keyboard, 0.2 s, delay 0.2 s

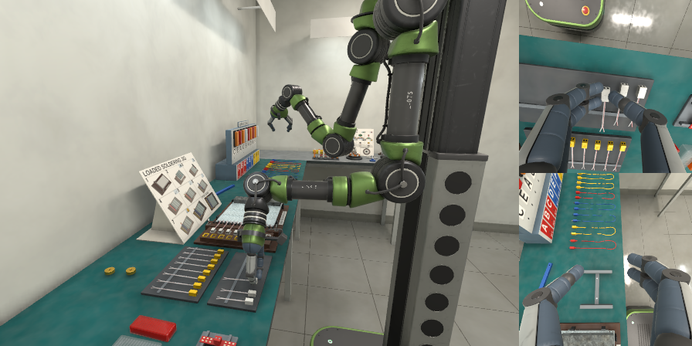R 116 110 1474, 14 78 61, 99 -7 -14, 62, tips 0 -40 146, 12 39 146, -12 39 147. L -15 438 631, 0 100 0, -18 0 -98, 7, tips 0 12 144, 12 -12 146, -12 -12 146. Base. Camera 481, 0 24 97, 100 0 0

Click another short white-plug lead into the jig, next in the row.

L> a1 r4 w28 e10 x7
